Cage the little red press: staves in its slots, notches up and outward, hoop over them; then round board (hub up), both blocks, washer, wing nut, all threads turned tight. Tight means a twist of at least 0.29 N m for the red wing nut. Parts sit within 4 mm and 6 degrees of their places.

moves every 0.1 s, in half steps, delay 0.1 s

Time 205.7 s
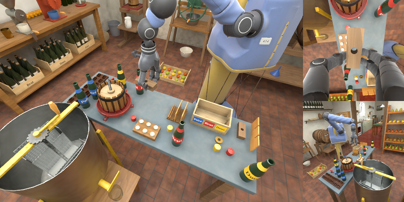C548 R494620395502600500554499584035t500471676i515528678m485528678e527504498

R380502558499488504500e488518508
R382504557499490504500e484524503
R384506558501490502500
R391508554501490502500
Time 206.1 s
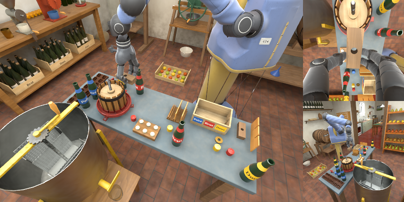C548 R471622406501600500548500588035t500471676i515528678m485528678e526506501

R404512548501492502500
R416516540501494504500
R433520532501496504500
R455526523501496502500
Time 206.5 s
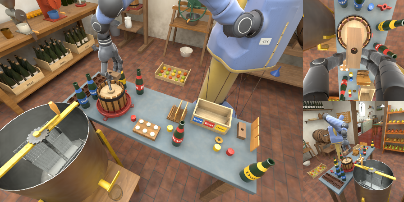C548 R450625416501600500543500590035t500471676i515528678m485528678e524508498

R475526512
R489514506
hold
hold
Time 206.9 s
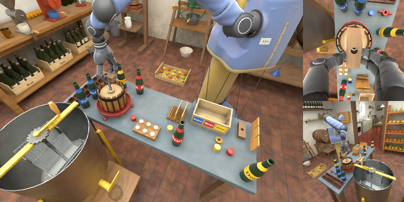C548 R444630418501600500541499591035t500471676i515528678m485528678e522512496

hold
hold
hold
R503504503501500502500
R505508503
